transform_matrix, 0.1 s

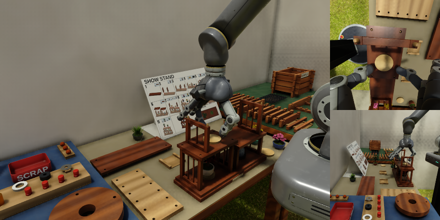R 395 -21 190, 0 0 -100, 98 -21 0, 58, tips 0 -42 168, 30 122 159, 0 40 169, -30 125 157. Base. Camera 61 625 524, 60 -72 -35, -78 -63 -3
matrix: 0.208 0.978 -0.001 0.395 0.978 -0.208 0.001 -0.021 0.001 -0.001 -1.000 0.190; gripper: 0.058; thumb: 0.000 -0.042 0.168; index: 0.030 0.122 0.159; middle: 0.000 0.040 0.169; ring: -0.030 0.125 0.157
base: 0.000 0.000 0.000

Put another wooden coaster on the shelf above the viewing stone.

matrix: 0.140 0.990 -0.001 0.400 0.990 -0.140 0.001 -0.046 0.001 -0.001 -1.000 0.204; gripper: 0.051; thumb: 0.000 -0.040 0.164; index: 0.030 0.125 0.156; middle: 0.000 0.039 0.166; ring: -0.030 0.124 0.156
